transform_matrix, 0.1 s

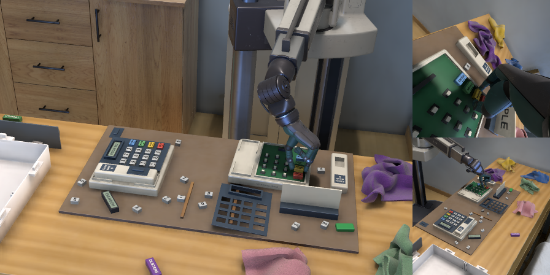R 622 -155 58, 22 -15 -96, 31 95 -8, 7, tips 14 27 122, 15 65 122, 7 32 69, -8 29 65, -17 31 57. Base. Camera 1940 -592 1025, -83 11 -54, 11 99 3
matrix: -0.924 0.311 0.222 0.622 0.282 0.947 -0.152 -0.155 -0.258 -0.077 -0.963 0.058; gripper: 0.007; thumb: 0.014 0.027 0.122; index: 0.015 0.065 0.122; middle: 0.007 0.032 0.069; ring: -0.008 0.029 0.065; little: -0.017 0.031 0.057
base: 0.000 0.000 0.000

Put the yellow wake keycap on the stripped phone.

matrix: -0.924 0.310 0.222 0.622 0.281 0.947 -0.153 -0.154 -0.257 -0.079 -0.963 0.058; ring: -0.008 0.029 0.064; little: -0.016 0.031 0.058
